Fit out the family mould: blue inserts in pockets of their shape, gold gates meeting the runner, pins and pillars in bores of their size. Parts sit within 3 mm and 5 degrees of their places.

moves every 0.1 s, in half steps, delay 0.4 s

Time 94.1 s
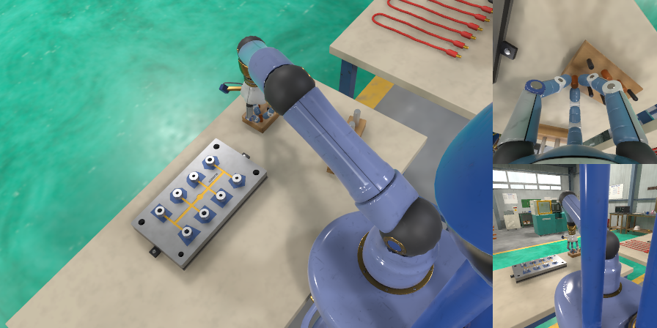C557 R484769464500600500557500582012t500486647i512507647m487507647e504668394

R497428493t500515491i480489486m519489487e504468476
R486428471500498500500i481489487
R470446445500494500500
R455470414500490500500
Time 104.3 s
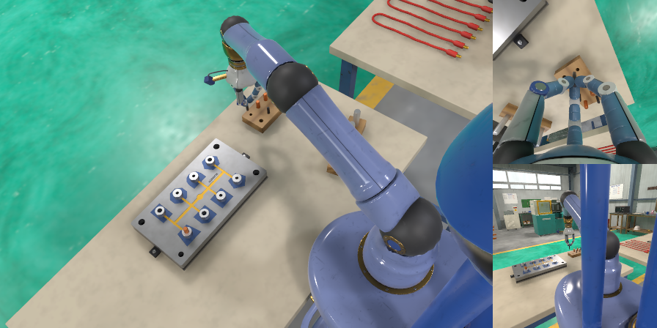C557 R474755466499600500524500597002t500491646i508504647m492504647e505668396

R421498388500488500500e470484432
R419500388500488500500e470492434
R419500388498488500500e473498439
R421502388498488500500
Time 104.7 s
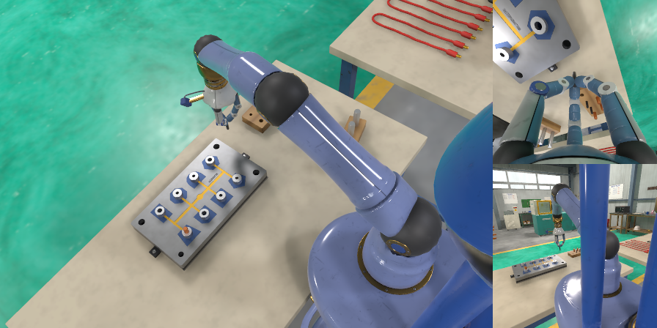C557 R459752446500600500516500599002t500491646i508504647m492504647e500661383

R422504392500488500500
R427506401500488500500
R447508427500492500500
R467508452498494502500
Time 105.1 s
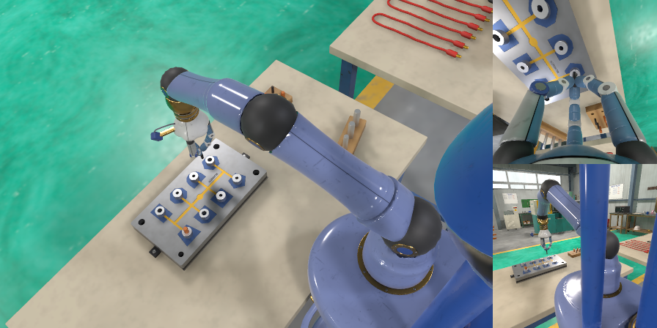C557 R441752422500600500507500600002t500491646i508504647m492504647e494658369

R483504477
hold
R500500500500500500500
hold
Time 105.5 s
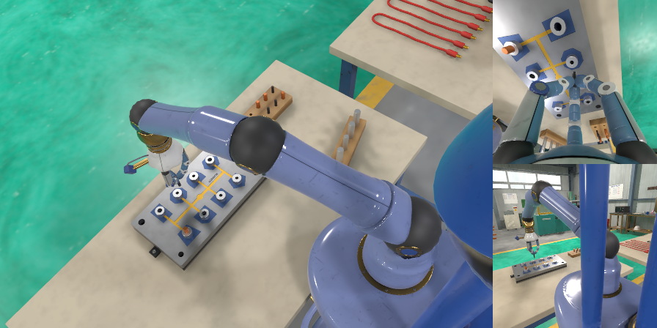C557 R428754404501600501500499600002t500491646i508504647m492504647e489661359

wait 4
R500506500502500502500
R500512500504500503500
R500512500504500503500
R502512500
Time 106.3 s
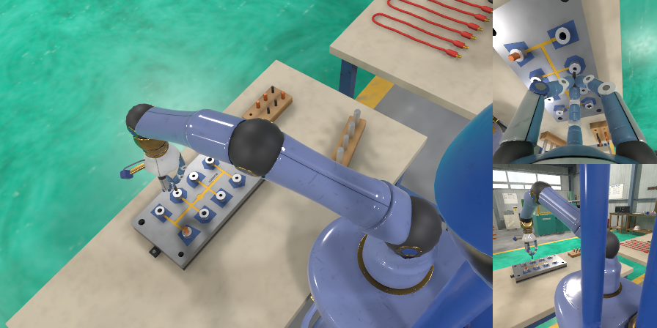C557 R426754402500600500499500600002t500491646i508504647m492504647e488661358

R502510500
R500508500
R500508500
R500508500
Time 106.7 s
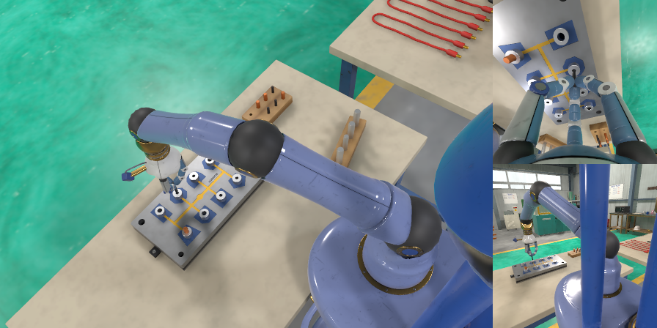C557 R426757402498600502499498600002t500491646i508504647m492504647e488661358

R500506500
R500504500
hold
hold
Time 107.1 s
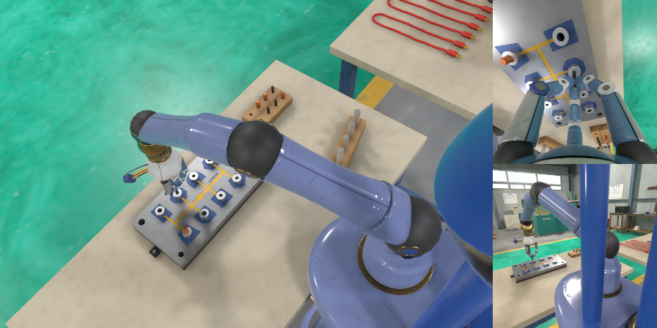C557 R427759402498600502499498600002t500491646i508504647m492504647e488662358

hold
R500504500
R500510500
R500518500
R502520500
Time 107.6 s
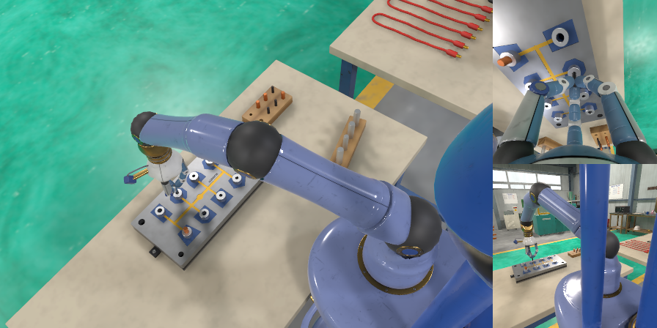C557 R426760402498600502499498600002t500491646i508504647m492504647e488662358

R502518500
R500514500
R500510500
R500506500
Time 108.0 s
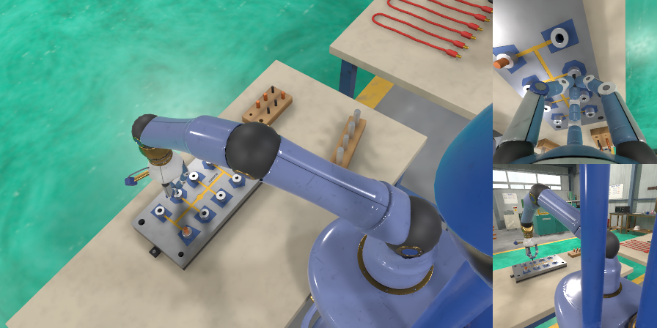C557 R426762402498600502499498600002t500491646i508504647m492504647e487663358

hold
hold
R500502500t500506497i491495495m509495495
R500504500t500499500i499500500m501500500
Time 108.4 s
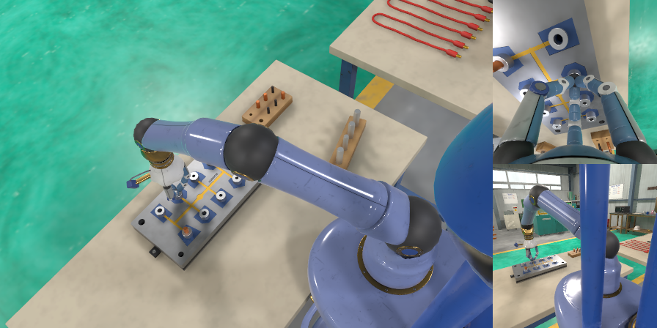C557 R426765402498600502499498600002t500491646i508504647m492504646e486665359

Ri501500500m499500500
R500502500t500499500i501501500m499501500
R500498500t500498500i502501500m498501500
R502492500t500497500i502501500m498501500
R502484500t500491499i508505499m492505499
R502476502t500487500i512507500m489507500
R505472509t500490500i510506500m490506500
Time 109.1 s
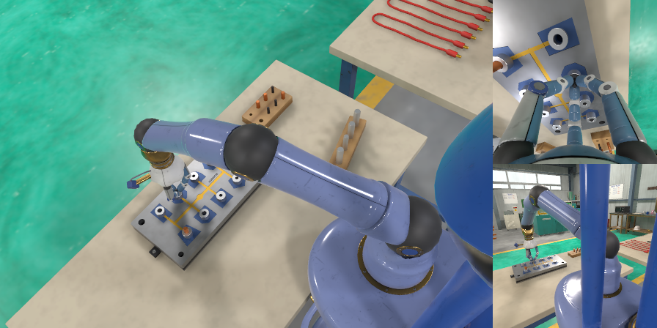C557 R426766402498600502499498600006t500489646i509505647m490505647e486665359

R515474521500502500500
R536482550500508500500
R558492580498512500500
R573500601498512500500
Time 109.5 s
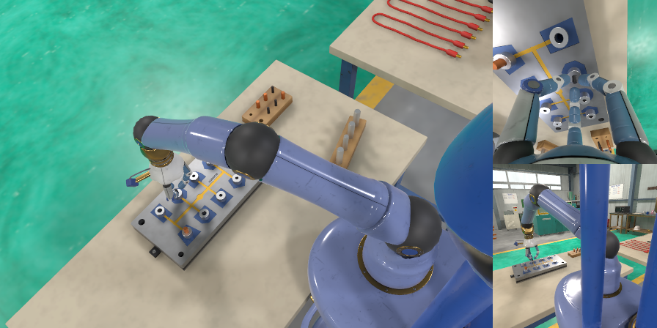C557 R427762402498600502499498600020t500481646i515509646m484509646e487663358

R580500608498514500500
R582498610500516500500
R583498615500516498500
R583500615500514498500e519518560
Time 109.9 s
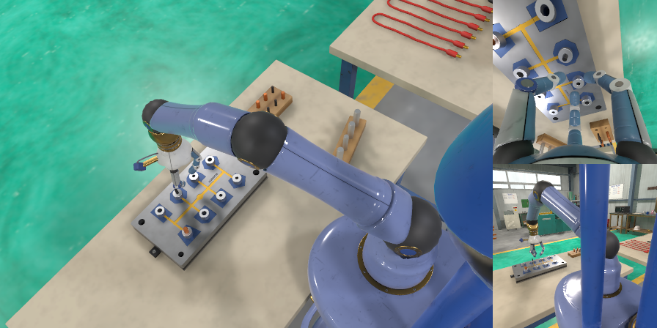C557 R434759412498600502504498600033t500475646i521512647m478512647e490660363

R583502613500514498500
R581502612500516500500
R583502613500516500500
R582508610500514500500
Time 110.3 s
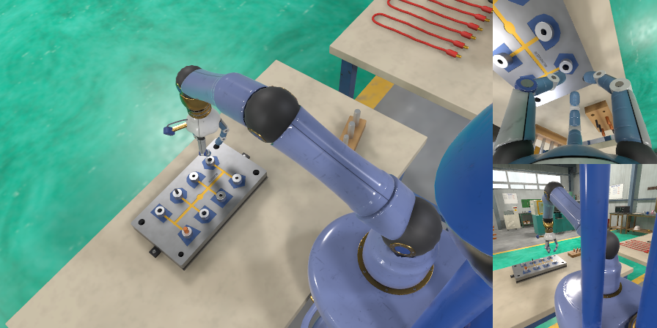C557 R451759435499600501515499599034t500475646i521512647m478512647e496660376

R573512601500514500500
R556516578500510500500
R537516548502506498500
R517510523
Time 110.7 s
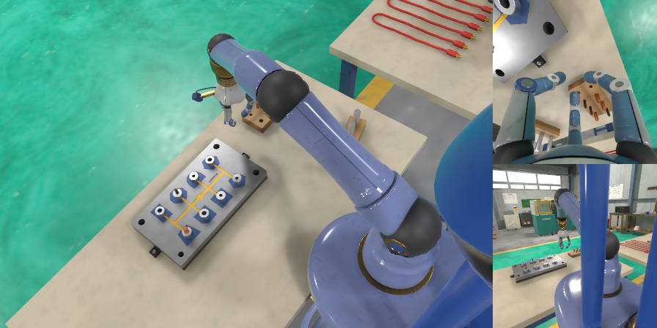C557 R469759459499600500526500597034t500475646i521512647m478512647e502666390

R505504507502502500500
hold
R500500500500500500500
hold
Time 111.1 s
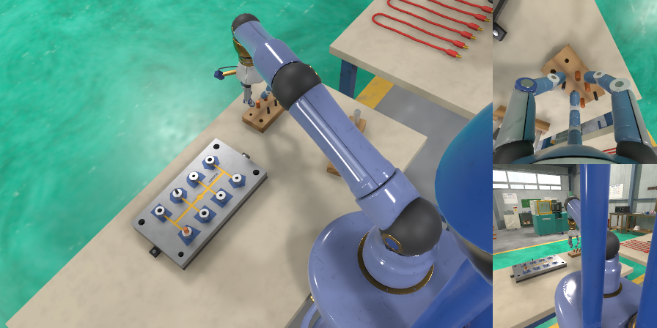C557 R482762476500600499533500594034t500475646i521512647m478512647e508676402

hold
hold
R500508500t500504501i495497500m505498500
R500518500
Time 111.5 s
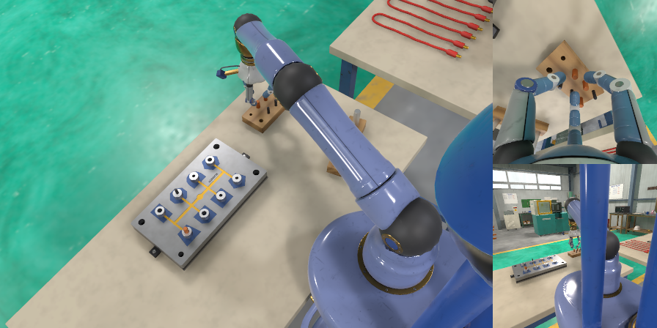C557 R482763477500600500534500594034t500475646i521512647m478512647e508676403

R500526500t500505500i495497500m505497500
R500526498t500506500i495497500m505497500
R500520500t500506500i495497500m505497500
R498512500t500506500i495497500m505497500
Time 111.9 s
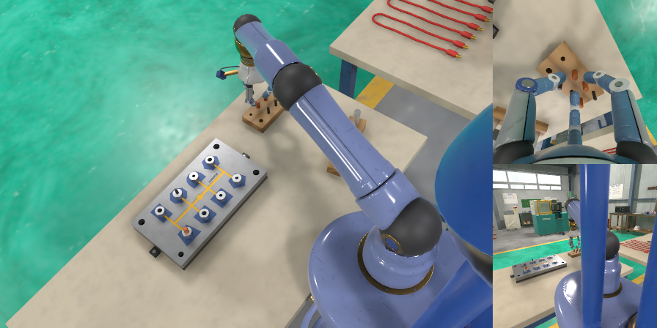C557 R482764477500600500533500594030t500477647i520511647m480512647e508677403

R500506500t500506500i494497500m505497500
Rt500506500i494497500m505497500
R500500500t500506499i494497499m505497499
Rt500503498i495497497m505497497
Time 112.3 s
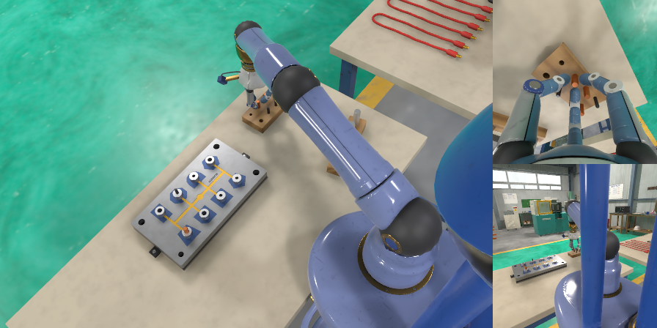C557 R482769477500600500534500594016t500484647i514508647m486508647e507679404

R500492500t500509495i489493492m512493492
R500478500t500514492i482489487m518489488
R500448498t500516491i481489486m519489487
R495424493i481489487
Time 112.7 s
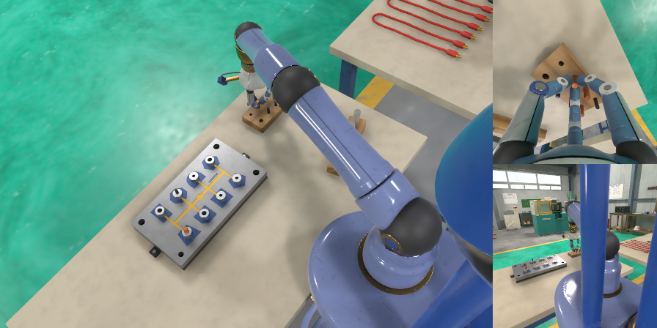C557 R482769477500600500533500594008t500488648i510506648m489507648e507679404

R484420475500498500500
R467434454500494500500
R445458426500492500500i482490488
R430482406498490500500
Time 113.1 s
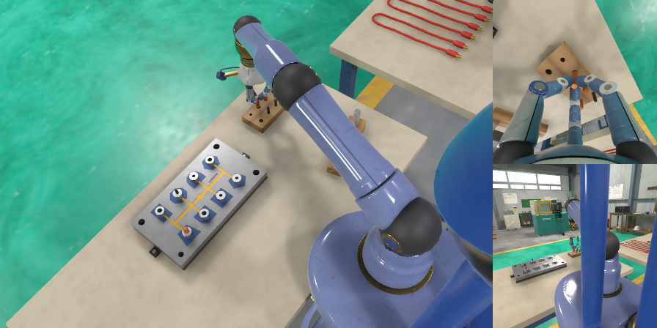C557 R482762476500600500533500594006t500489646i509505646m490506646e508677403

R423496397498488500500
R422500394498488500500e465474430
R422500394500488498500e466480432
R422498392500488498500e472484437
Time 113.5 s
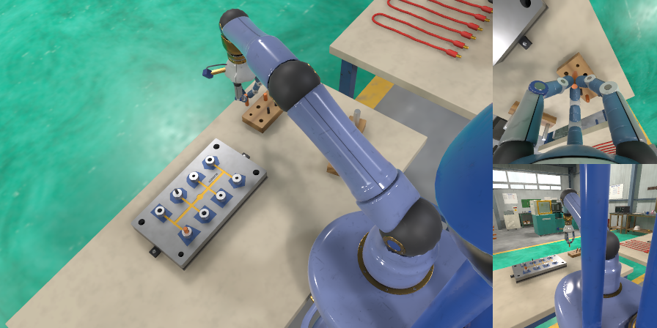C557 R473750465500600501529499596006t500489646i509505646m490506646e506666394

R420498392498488500500e475488441
R422498394498488500500
R422500394498486500500
R422500394500486500500
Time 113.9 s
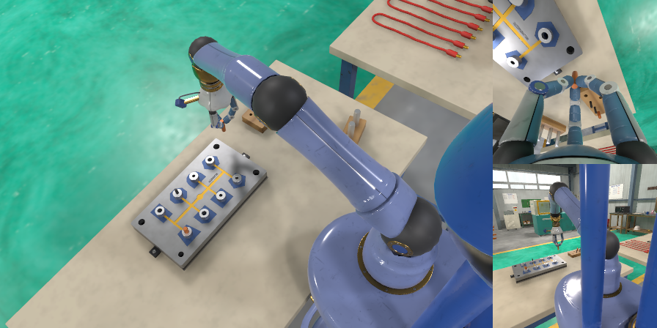C557 R456750443500600501521499598006t500489646i509505646m490506646e499660380

R420502392500488502500
R422504394498488500500
R425508399498488500500
R430512406500490502500
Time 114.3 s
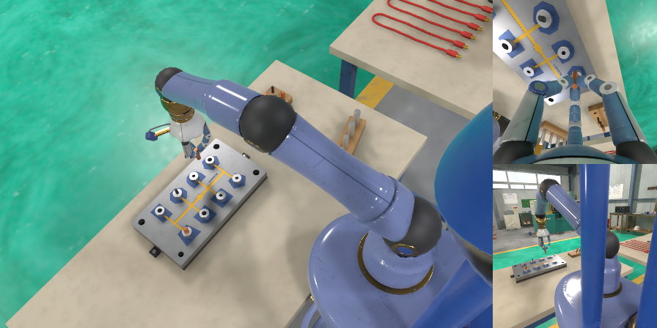C557 R439750420500600500511500599006t500489646i509505646m490506646e494658368

R449514427500492502500
R467514454
R483510479500498500500
hold
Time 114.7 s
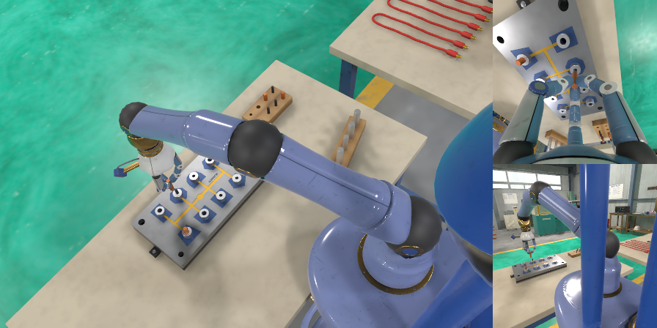C557 R423752398501600500503500600006t500489646i509505646m490506646e488661358

R500502500
hold
hold
hold
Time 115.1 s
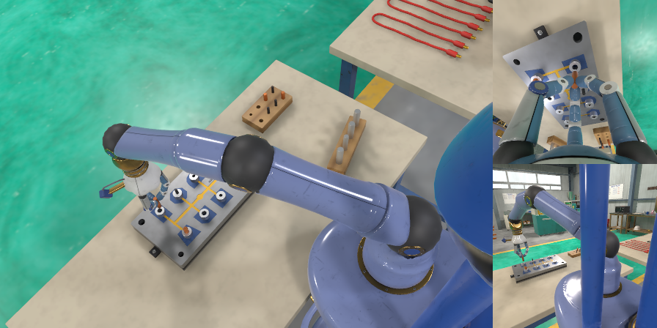C557 R416754390501600500500500600006t500489646i509505646m490506646e484665353

hold
R498504500498500500500
R496512499
R496516499498500500500
R496514499m518488488
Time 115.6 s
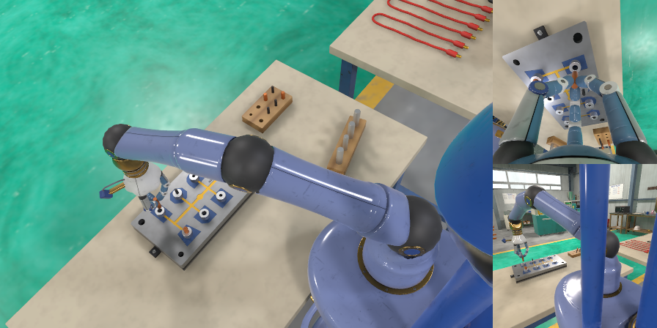C557 R416754390500600500500500600006t500489646i509505646m490506646e484666353

R498510500
R500508502
R502506500
R502506500
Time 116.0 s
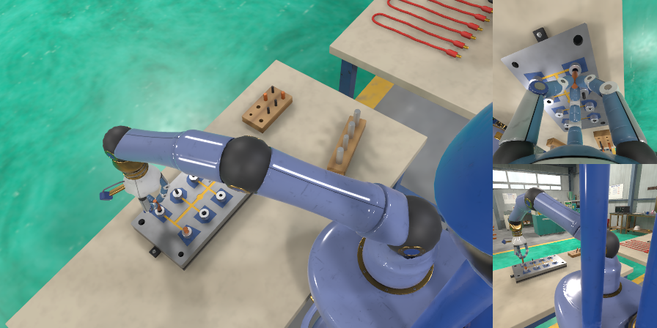C557 R415757389501600499500501600006t500489646i509505646m490506646e484667354

R500506500
hold
R500502500
hold
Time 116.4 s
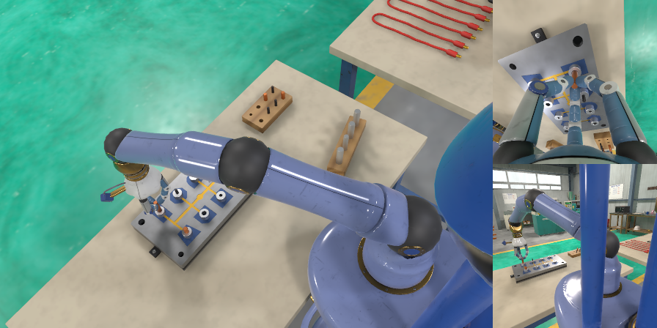C557 R415759390501600499500501600006t500489646i509505646m490506646e483668354

hold
hold
R500504500
R500510500
